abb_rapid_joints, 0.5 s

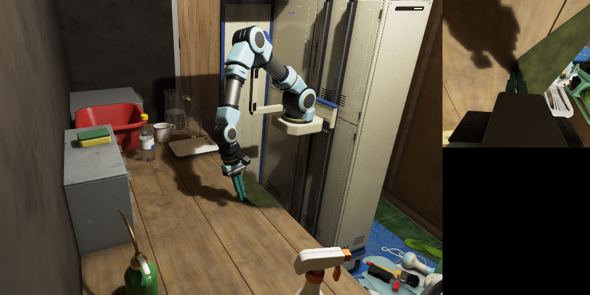R joints 82 45 22 107 4 34 101, 438 -553 20, 25 19 -95, -19 97 14, 3. Torso joints 613. Camera 1288 -1018 676, -82 37 -43, 40 92 1
MoveAbsJ [81.7,45.0,22.0,106.8,4.3,34.4,101.1], vmax, fine, tool0;
g_MoveTo 2.7;
Set_torso [613.4];

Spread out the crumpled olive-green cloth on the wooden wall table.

MoveAbsJ [78.2,41.3,24.6,117.2,2.9,28.9,104.4], vmax, fine, tool0;
g_MoveTo 5.1;
